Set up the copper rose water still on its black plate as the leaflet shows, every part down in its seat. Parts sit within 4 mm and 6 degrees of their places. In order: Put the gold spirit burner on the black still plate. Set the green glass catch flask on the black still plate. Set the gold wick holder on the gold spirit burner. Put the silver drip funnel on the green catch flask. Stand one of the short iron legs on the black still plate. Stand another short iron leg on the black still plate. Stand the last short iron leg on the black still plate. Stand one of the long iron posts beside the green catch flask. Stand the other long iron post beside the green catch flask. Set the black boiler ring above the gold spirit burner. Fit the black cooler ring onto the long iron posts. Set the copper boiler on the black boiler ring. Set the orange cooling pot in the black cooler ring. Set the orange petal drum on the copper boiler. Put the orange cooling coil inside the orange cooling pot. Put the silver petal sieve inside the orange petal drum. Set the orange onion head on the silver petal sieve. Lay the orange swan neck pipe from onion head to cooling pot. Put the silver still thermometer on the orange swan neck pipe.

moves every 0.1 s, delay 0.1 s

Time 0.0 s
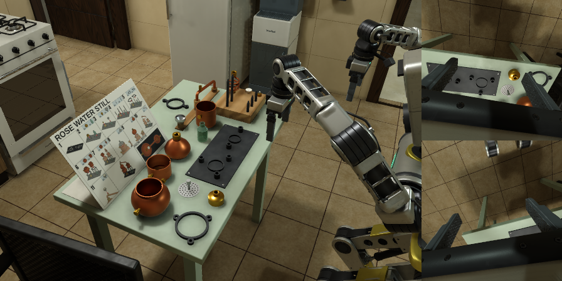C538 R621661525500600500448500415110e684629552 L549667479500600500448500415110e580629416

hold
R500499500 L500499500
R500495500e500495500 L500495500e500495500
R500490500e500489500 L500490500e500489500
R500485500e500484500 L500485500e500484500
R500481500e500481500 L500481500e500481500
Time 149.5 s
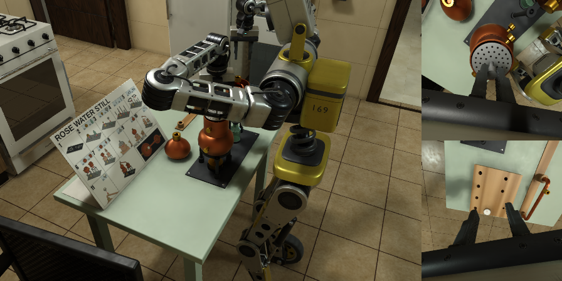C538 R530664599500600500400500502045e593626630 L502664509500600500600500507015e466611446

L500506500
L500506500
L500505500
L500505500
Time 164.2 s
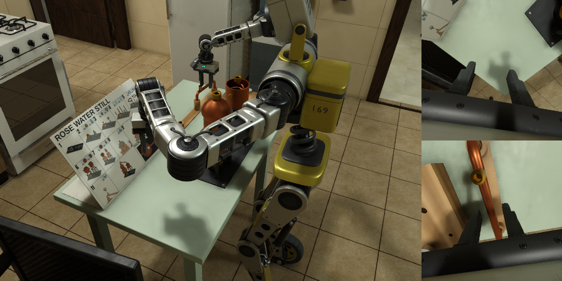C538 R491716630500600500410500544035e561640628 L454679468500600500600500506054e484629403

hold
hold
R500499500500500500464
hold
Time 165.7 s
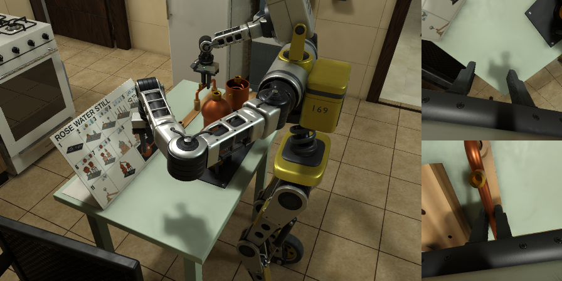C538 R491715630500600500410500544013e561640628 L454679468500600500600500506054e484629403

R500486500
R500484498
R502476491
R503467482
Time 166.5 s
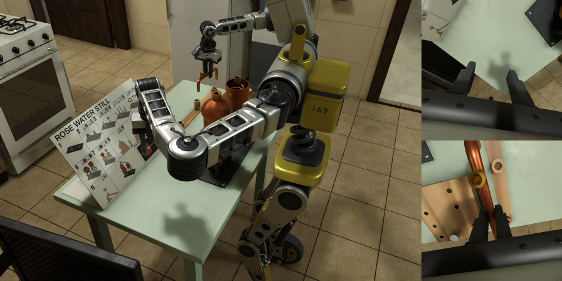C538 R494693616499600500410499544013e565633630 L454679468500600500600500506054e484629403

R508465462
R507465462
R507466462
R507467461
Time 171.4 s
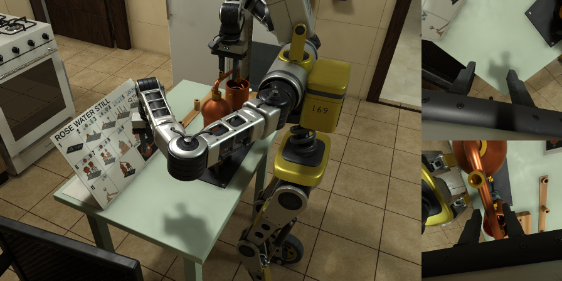C538 R512648530500600500410500544036e529599600 L454679468500600500600500506054e484629403

R500488500
R500482500
R501479502
R506481514500499500500
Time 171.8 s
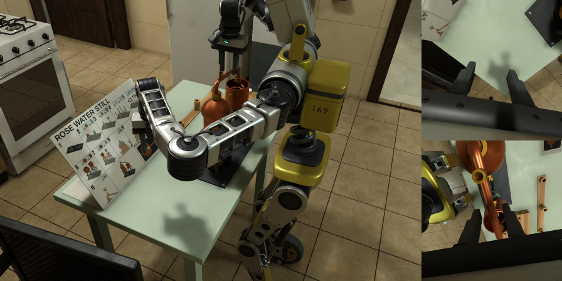C538 R512642530500600500410500544036e530597600 L454679468500600500600500506054e484629403

R511486529
R516496542500498500500
R518504548500497500500
R518508550500497500500
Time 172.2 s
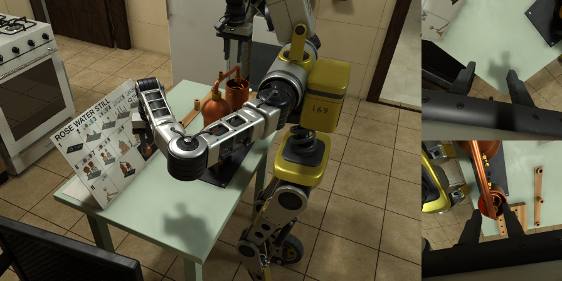C538 R517638544499600500409499542036e538599609 L454679468500600500600500506054e484629403

R518511550500498499500e545523534
R518515549501498499500e548524530
R517520548501497500500
R515525546501497500500
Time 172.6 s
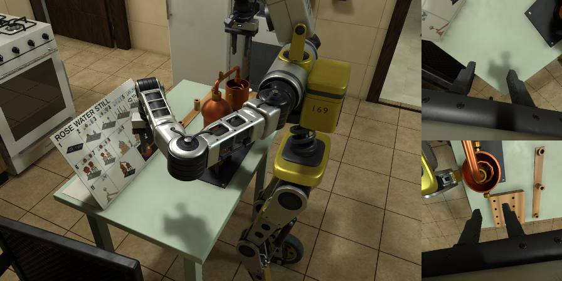C538 R525644566499600500408500538036e557609624 L454679468500600500600500506054e484629403

R514529543501498499500
R512534540500498499500
R510537537500498500500
R510539536501498500500
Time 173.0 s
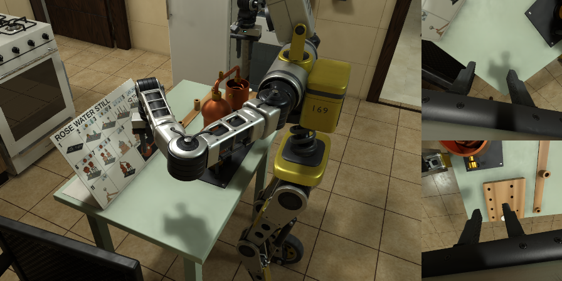C538 R531658585500600499406500535036e579623631 L454679468500600500600500506054e484629403

R509540535501498500500
R509540535501497500500
R510539535
R510539535500498501500
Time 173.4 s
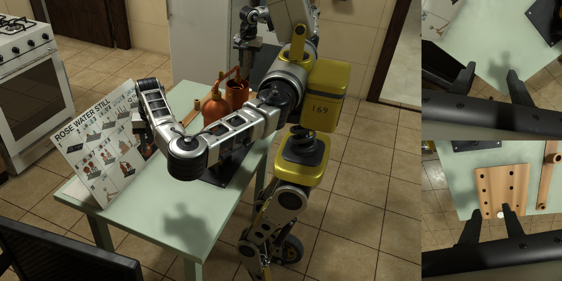C538 R535675600500600500405500532036e598630629 L454679468500600500600500506054e484629403

R509540535500498501500
R509540535500498500500
R509540535501498500500
R509539534501498500500
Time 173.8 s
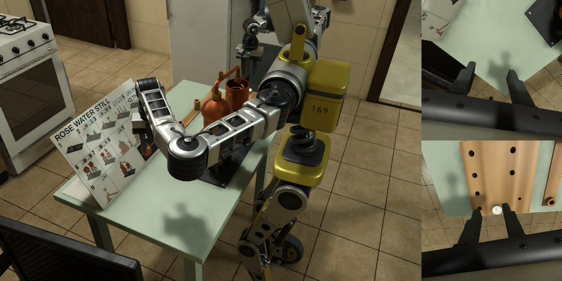C538 R539693616500600499404500529036e610631625 L454679468500600500600500506054e484629403

R509537531500498500500
R506532522
R503525512501499500500
R501514504
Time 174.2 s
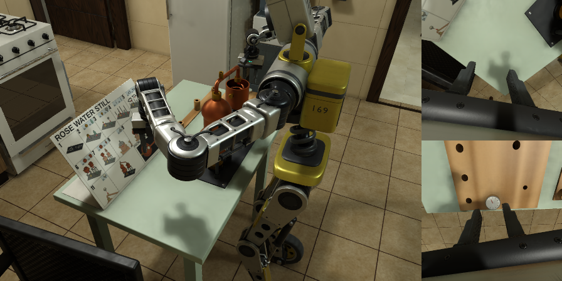C538 R542709628500600500404500527036e611631625 L454679468500600500600500506054e484629403

R500504501
hold
hold
R499505500500500500516
R499512500
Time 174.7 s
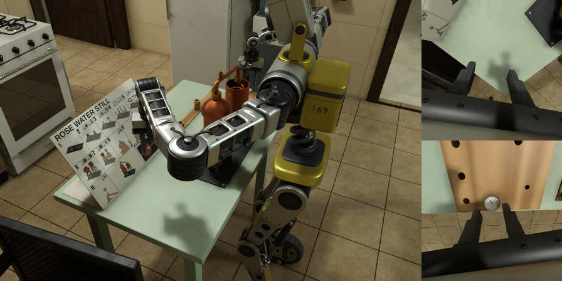C538 R542711628500600500403500526036e610631625 L454679468500600500600500506054e484629403

R500515500
R500515500500501501500
R500514500
R500513500500500500500
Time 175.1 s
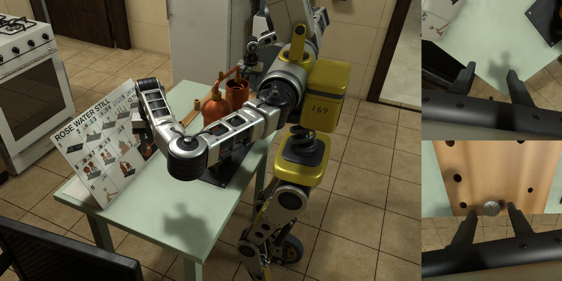C538 R542717628500600500404500527052e608632626 L454679468500600500600500506054e484629403

R500508500
hold
hold
hold
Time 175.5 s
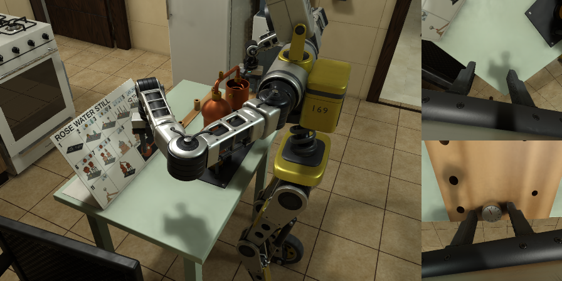C538 R542720628500600500404500527052e607633627 L454679468500600500600500506054e484629403

R500500500500500500467
hold
hold
hold
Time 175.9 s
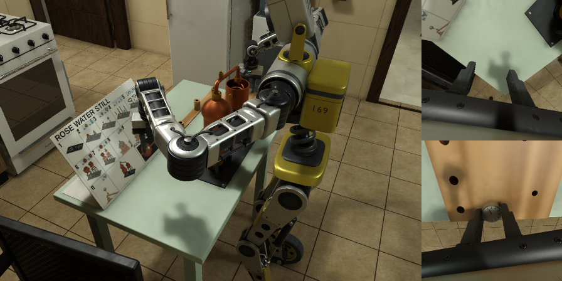C538 R542720628500600500404500527030e607633627 L454679468500600500600500506054e484629403

R500493500
R500481500
R498469497
R495462492
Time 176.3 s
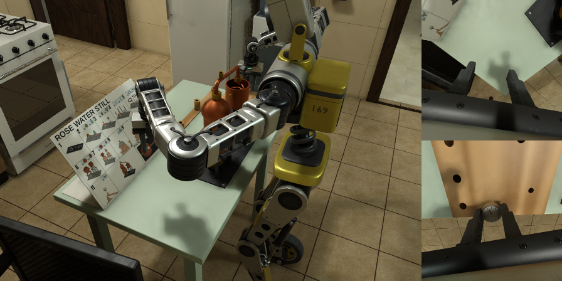C538 R542715628500600500404500527030e608632626 L454679468500600500600500506054e484629403

R489462483499500500500
R482465472
R478468465
R477469463
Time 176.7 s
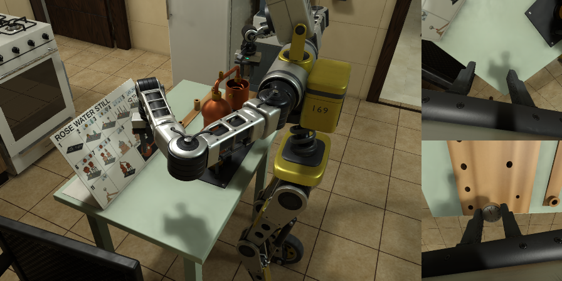C538 R536699619500600500404500527030e608631626 L454679468500600500600500506054e484629403

R477470463499500500500
R477470463
R477470463499500500500
R477470462
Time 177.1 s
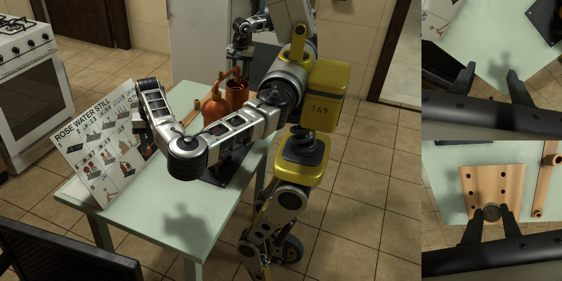C538 R526685602500600499404500527030e595633630 L454679468500600500600500506054e484629403

R478470463499500500500
R478470463
R477470463499500501500e455471496 Le501500500
R477470463e456466492
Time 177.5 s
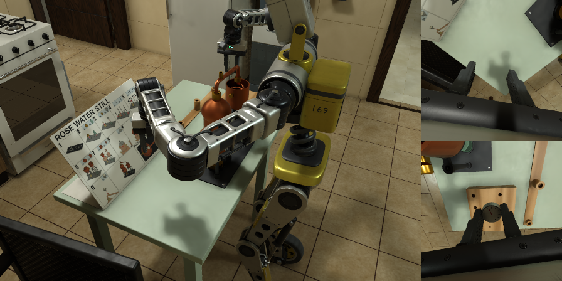C538 R517672586500600498404500526030e575633631 L454679468500600500600500506054e484629403

R477469463499500500500e456475489
R477470463
R477469463499500500500
R478469462499500501500
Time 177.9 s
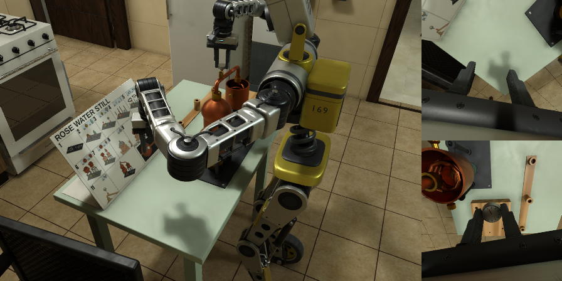C538 R507658569500600498404500526030e554620626 L454679468500600500600500506054e484629403

R482469461
R486469460
R491470459e473473470
R497471457e482464468
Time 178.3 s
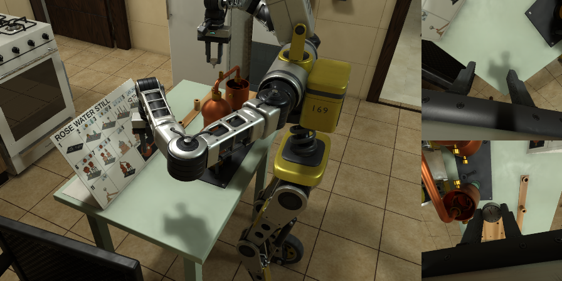C538 R500644552499600497404500526030e538611614 L454679468500600500600500506054e484629403

R503471457501500500500e487464467
R508472457e487471466
R512473457501499500500e488476466
R513474458e491476465 L500500500
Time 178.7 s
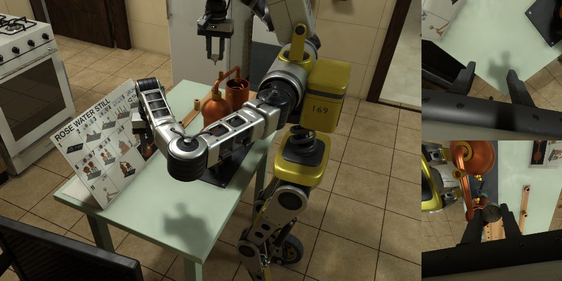C538 R502632533499600499404500526030e530596600 L454679468500600500600500506054e484629403

R511483465501500499500
R508497476
R504505488
hold
